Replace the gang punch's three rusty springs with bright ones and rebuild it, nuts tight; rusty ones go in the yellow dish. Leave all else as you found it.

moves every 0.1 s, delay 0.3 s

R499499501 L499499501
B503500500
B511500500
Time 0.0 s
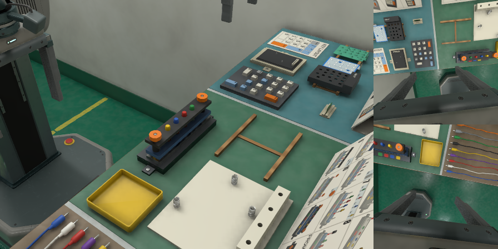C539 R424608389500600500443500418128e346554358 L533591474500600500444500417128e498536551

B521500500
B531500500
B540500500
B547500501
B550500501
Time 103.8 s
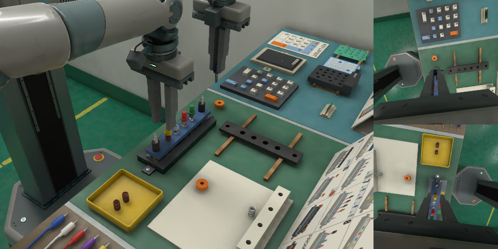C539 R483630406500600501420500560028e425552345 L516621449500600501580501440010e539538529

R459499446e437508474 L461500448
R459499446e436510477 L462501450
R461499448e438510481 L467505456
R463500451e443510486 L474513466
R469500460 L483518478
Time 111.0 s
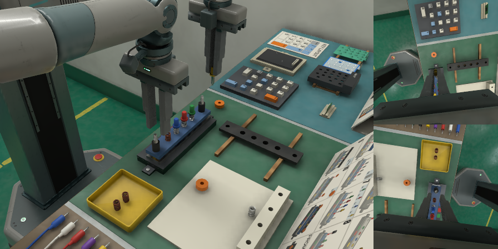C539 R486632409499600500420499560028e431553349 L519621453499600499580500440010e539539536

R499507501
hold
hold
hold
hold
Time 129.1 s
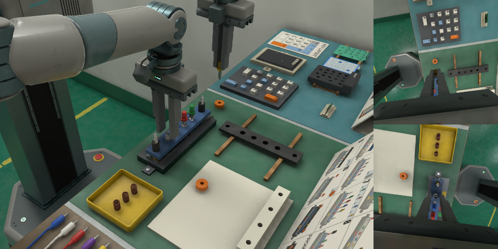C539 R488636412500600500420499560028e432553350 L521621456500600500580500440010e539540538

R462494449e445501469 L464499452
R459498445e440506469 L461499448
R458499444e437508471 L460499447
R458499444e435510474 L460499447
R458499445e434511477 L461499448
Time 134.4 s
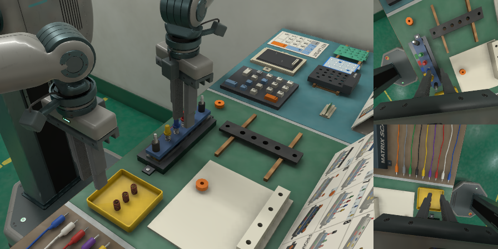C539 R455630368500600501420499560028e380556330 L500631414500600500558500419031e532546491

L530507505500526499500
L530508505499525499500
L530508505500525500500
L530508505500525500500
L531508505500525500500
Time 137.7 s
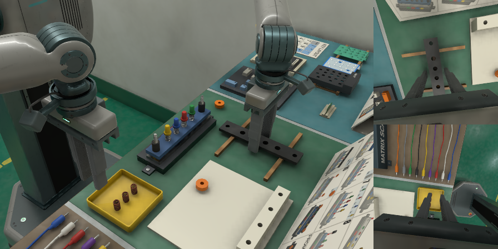C539 R455630368500600501420499560028e379556330 L545653419500600500440500420056e541569503

L500499501500500500460
L500499501500500500490
L500498501500500500490
L499494501500500500490
L499489501500499500500
L498482501499493500500
L496477502499486500500
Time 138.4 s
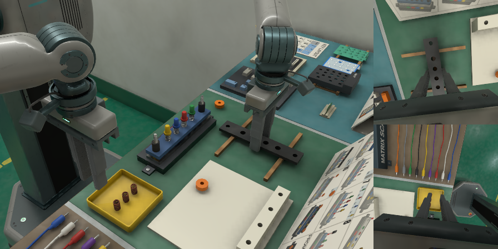C539 R455630368500600501420499560028e379556330 L545654419500600500440500420040e541569502

L494471502500480500500
L492468502500477500500
L491466501500476500500
L489465501500476500500
L486467502500476500500
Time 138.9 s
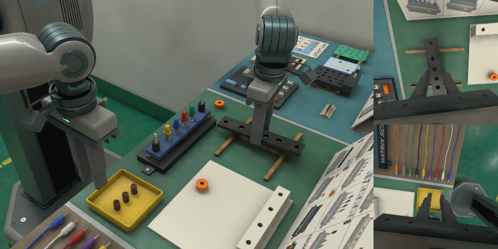C539 R455630368500600501420499560028e379556330 L543645419500600500456500410040e541563504

L482469502500476500500e495478499
L476474502500476501500e495479499
L472478502500476501500
L468485503500475501500
L466490503500475500500
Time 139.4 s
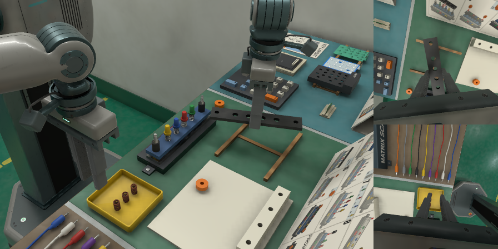C539 R455630368500600501420499560028e379556330 L537633419500600500488500401040e540555504

L465494503500475500500
L464497503500476500500
L464498504500476500500
L464499504500476500500
L464498503500476501500
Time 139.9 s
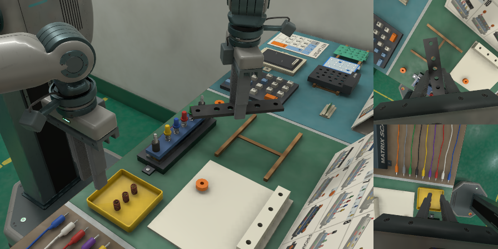C539 R455630368500600501420499560028e379556330 L526629420500600500519500402040e538549503

L464499503500476501500
L464499503500476501500e493488491
L464498503500475500500
L464498503500475500500
L465499503500476500500
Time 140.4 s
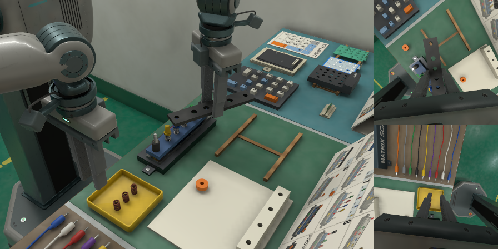C539 R455630368500600501420499560028e380556330 L511629421500600500551500414040e536545501

L471501503500479500500
L478504503500483500500
L486507502
L493507502
L497505501499498501500
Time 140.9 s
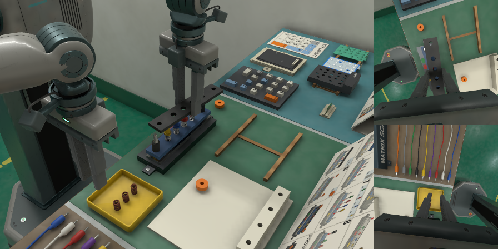C539 R455630368500600501420499560028e380556330 L497629422500600500577500436040e532540496

hold
hold
L499499501500500500500
hold
hold
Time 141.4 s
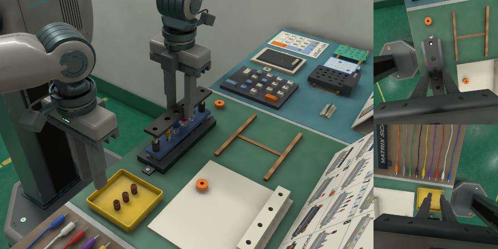C539 R455630368500600501420499560028e380556330 L496632422500600500580500440040e532541496

L500499502
hold
hold
hold
L500502501
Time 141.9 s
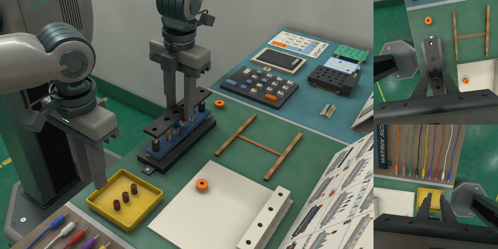C539 R455630368500600501420499560028e380556330 L496632422500600500580500440040e532541495

L500505501
L500508502
L500510502
L500511502
L500511501
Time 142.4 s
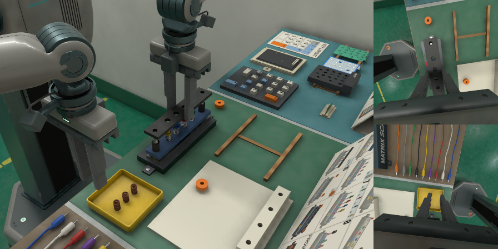C539 R455630368500600501420499560028e380556330 L496634422500600500580500440040e532542495

L499510501
L499509501
L499506502
hold
hold
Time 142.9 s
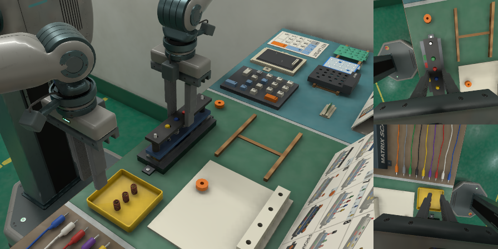C539 R455630368500600501420499560028e380556330 L496638422500600500580500440040e533545494

hold
L500500501500500500516
hold
hold
hold
R503499502500496500514 L499495501500496500500
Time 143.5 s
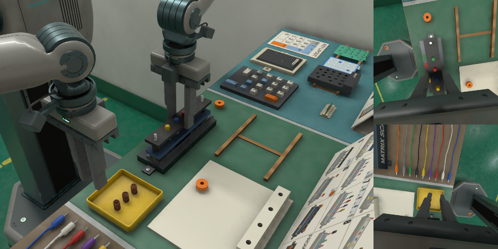C539 R455630368500600501420499560028e380556330 L496639422500600500580500440056e533545494

R508499504500489500500 L499489501500488500500
R519499507500482500500 L501481503500481500500e496484504
R532499512500478500500 L503475506500477500500
R545498515500476500500 L510476515500476500486
R554499519499475499500 L519483528500476500500
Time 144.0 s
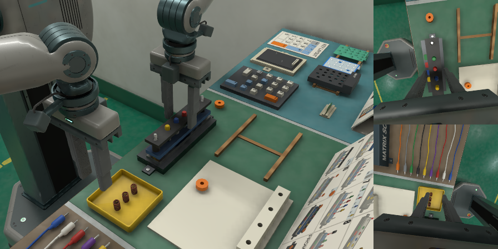C539 R457631368499600501415499552042e382556330 L496637422500600500585500448056e533543494

R559499520499475499500e561498517 L529491541500476500500
R560499521500476499500e561498520 L536496552500476500500
R561498520500476499500 L540498558500475500500
R560499520500476499500 L542499560500475500500e511500568
R559501519500476499500 L540501559500475500500e508503566
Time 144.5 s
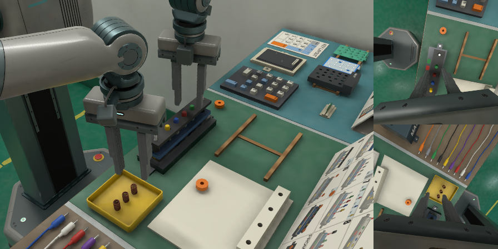C539 R478630374499600500402499521042e404555335 L504631433500600500598500479042e535537508

R557505519500476499500 L538505555500476500500e505505560
R549516516499475499500 L530515545501476499500e505511546
R537529512499475499500 L521530532501476499500e506517526
R523538508500475499500 L511541518501476500500e507521507
R511540503500476499500 L505544508501475500500
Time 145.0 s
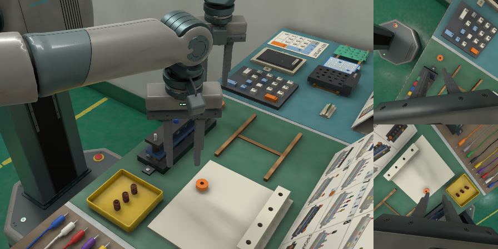C539 R503633382499600501401499484042e426557344 L521633456500600499599500517042e539538534

R504533501500476499500 L501536502500475500500
R500522500500476499500 L499525501500475499500
R499512501500480499500 L499514501500480499500
R499505501500487499500
R499502500 L499502500500494500500
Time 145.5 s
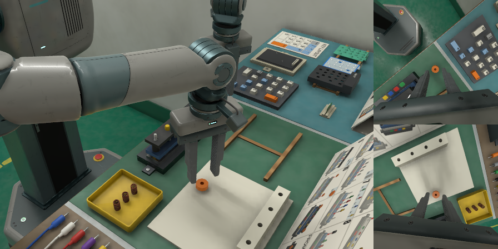C539 R508646383499600500411499455042e432566347 L524647459500600500589500546042e541545535

hold
hold
hold
hold
hold
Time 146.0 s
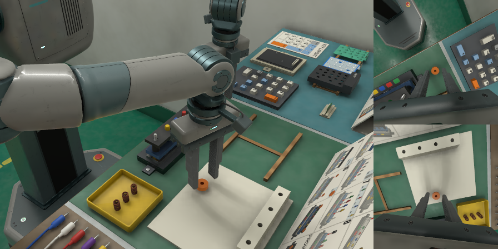C539 R508648383500600500417500445042e432567346 L523649459500600500583500556042e542546535

hold
hold
R498499499 L498499499
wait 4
R498505501 L498505501500495500500
R498511502500499500500 L497511502500490500500
R497515502 L497515502500489500500
R498515501 L498515501500491500500
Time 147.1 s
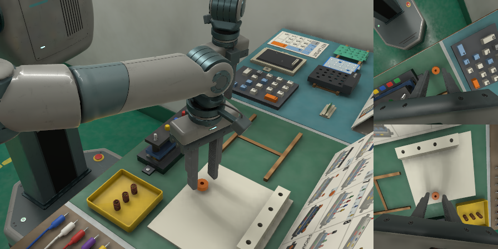C539 R507648383500600500417500445042e431568346 L523649459500600500583500556042e542546534

L499510501
R499505501
hold
R499500501500500500460 L499500500500499499460
R499499500500500500460 L499500500500499499460
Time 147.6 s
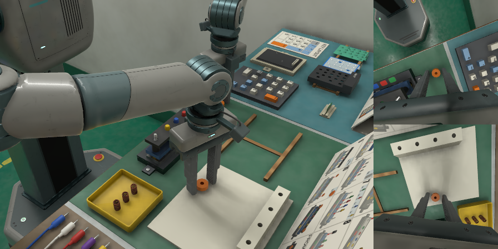C539 R507653383500600500417500444042e432571346 L523654459499600500576500565042e542549533

R499499500500500500473 L499500500500500500470
hold
R499498500 L499498500500500500500
R499493500 L499492500
R499485500 L499483500500499500500
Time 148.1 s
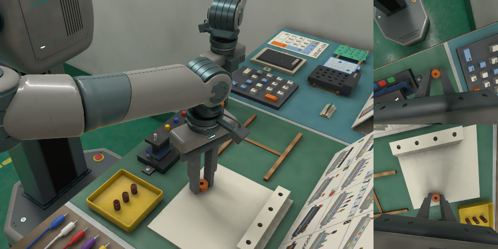C539 R507653383500600500417500444027e432571346 L523654459500600500575500566027e542549533

R499469500 L499467500500498500500e494480505
R499455501 L499452500
R498445501e498469503 L498441499500498500500
R495442503 L496439497500498500500
R487452510 L489450487
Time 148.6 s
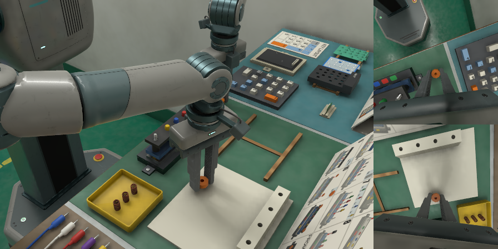C539 R507648383500600500417500444027e431567346 L523649459500600500575500567027e541544535

R476466518 L482465475500498500500
R462482528 L473481462
R453491535 L468491454501498500500e492488445
R448496539e486491494 L470498458500498500500e492492448
R450498538e488491495 L476502467500498500500
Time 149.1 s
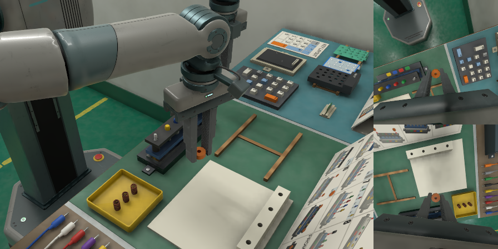C539 R501628388500600500417500444027e427556346 L518628453500600500573500569027e537534532

R459501532 L485505481499498500500
R470503524 L492507491
R482506515500501501500 L497506497
R490507508
hold
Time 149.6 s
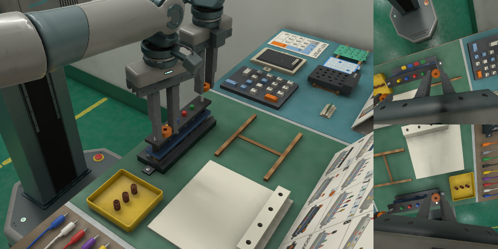C539 R485628401500600500417500444027e423553344 L510629441500600501571500570027e534532516

R498503502
hold
hold
hold
hold
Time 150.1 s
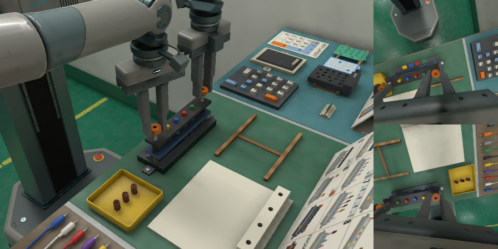C539 R482630403500600500417500445027e423554344 L509630440500600500571500571027e535532516

hold
R499501501 L499502501
R499504501 L499504501
R499507501 L499507501
R499508501 L499508501
R499508501 L499508501
R499507501 L499507501500503500500
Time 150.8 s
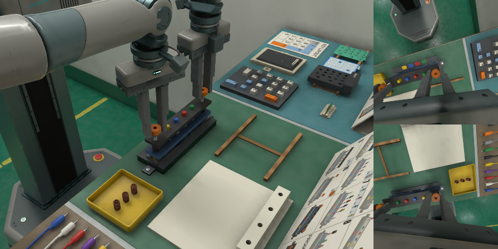C539 R482632404500600500417500445027e423554343 L509632441500600500571500571027e535533515

R499505500 L499505501500523500500
L499502501500545500500
L499501501500563500500e507517501
L499501501500572500500
L499501500500575500500
